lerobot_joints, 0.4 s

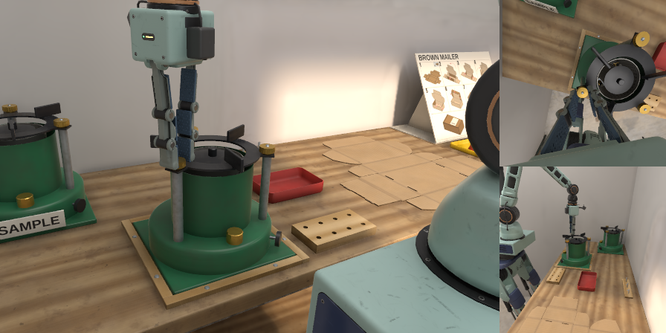R joints -17 13 11 117 -3 51 -2, 386 180 201, -1 0 -100, 52 -85 -1, 24. Torso joints 408. Base. Camera -112 361 398, 79 -48 -39, -50 -87 5
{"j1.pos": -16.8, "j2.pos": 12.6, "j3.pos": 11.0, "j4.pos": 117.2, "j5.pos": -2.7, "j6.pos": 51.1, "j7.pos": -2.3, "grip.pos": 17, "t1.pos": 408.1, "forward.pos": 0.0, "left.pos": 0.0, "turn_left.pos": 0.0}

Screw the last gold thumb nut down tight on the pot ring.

{"j1.pos": -20.2, "j2.pos": 12.4, "j3.pos": 7.0, "j4.pos": 117.2, "j5.pos": -1.8, "j6.pos": 50.7, "j7.pos": 25.8, "grip.pos": 7, "t1.pos": 408.1, "forward.pos": 0.2, "left.pos": 0.0, "turn_left.pos": 0.0}
